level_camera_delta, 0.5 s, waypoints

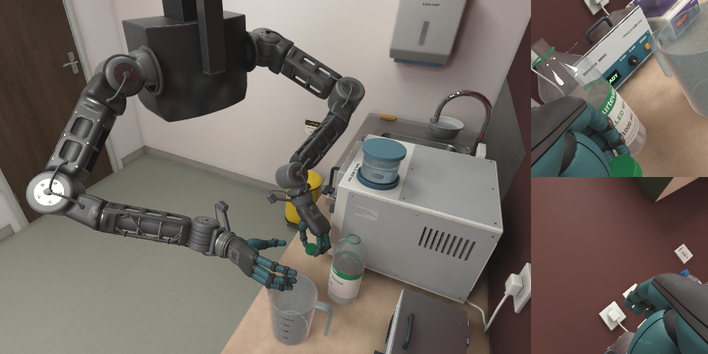R 54 575 524, 98 17 5, 10 -27 -96, 96, tips 15 -20 119, 21 114 120, 4 114 121, -13 115 117. L 139 717 696, 0 100 0, -69 0 72, 28, tips 15 -26 124, 24 -69 125, 6 -69 125, -10 -40 61. Base. Camera 826, 0 56 83, 100 -1 0

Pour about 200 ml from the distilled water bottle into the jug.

R543518547511520489500t500500500i500500500m500500500r500500500 L496374512500500500485t503470489i498515496m500514495r500499495 B500500500
